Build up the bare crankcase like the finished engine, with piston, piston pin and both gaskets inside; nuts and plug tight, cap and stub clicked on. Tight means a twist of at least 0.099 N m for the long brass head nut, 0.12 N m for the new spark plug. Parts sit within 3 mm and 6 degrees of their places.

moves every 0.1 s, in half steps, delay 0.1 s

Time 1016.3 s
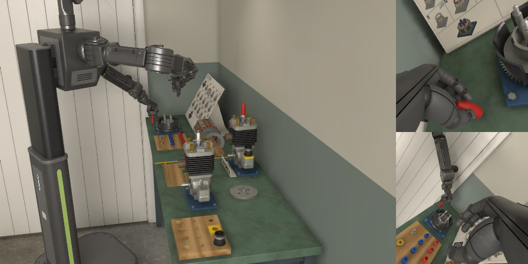C520 R473617713490595529470469590030t513518604i520561605m505561605r492533556l482533550e464562613 L429680829500600501422500438011t513474604i520453605m505448605r492466551l482467546e349593802

L496478499t501489497m500506498r500500498
L499488499r500500498l500499498
Lm500506497r500499498
Lm500507497
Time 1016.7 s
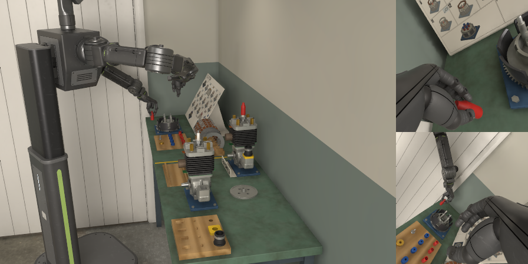C520 R473617713490595529470469590030t513518604i520561605m505561605r492533556l482533550e464562613 L429677829500600501422500438011t513474604i520453605m505448605r492466549l482466544e348592803

Lt501488497i499506498l500499499
L499498499499500499500r500499499
hold
Lt501487496
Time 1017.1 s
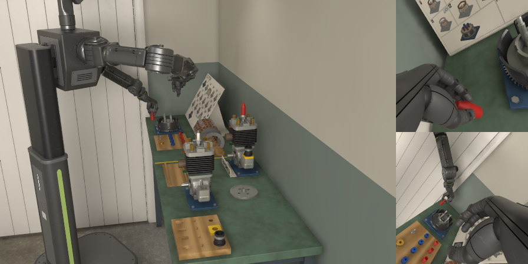C520 R473617713490595529470469590030t513518604i520561605m505561605r492533556l482533550e464562613 L429677829500600500422500438011t513475604i520454605m505448605r492465548l482465543e348592803

L496498499
Lt501486496
hold
hold
L499466490500504500500m500508497e493472513
